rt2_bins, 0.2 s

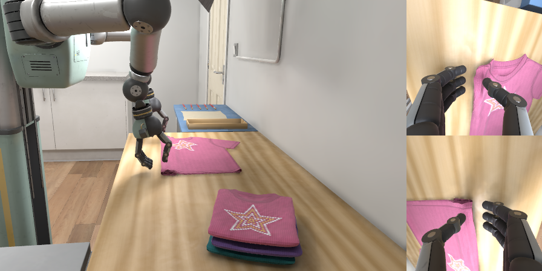R 383 -167 48, 26 0 -97, -97 0 -26, 31, tips 0 -25 145, 23 24 146, 0 23 146, -23 24 147. L 379 208 48, 25 1 -97, 97 1 25, 31, tips 0 25 145, 23 -24 147, 0 -24 146, -23 -24 146. Base. Camera 402 -1136 398, 13 96 -27, 99 -13 3

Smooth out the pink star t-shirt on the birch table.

0 129 128 140 128 140 128 186 128 127 128 128 129 128 128 129 128 128 129 128 129 128 139 128 138 128 185 128 129 128 128 127 128 128 127 128 128 127 128 128 128 128
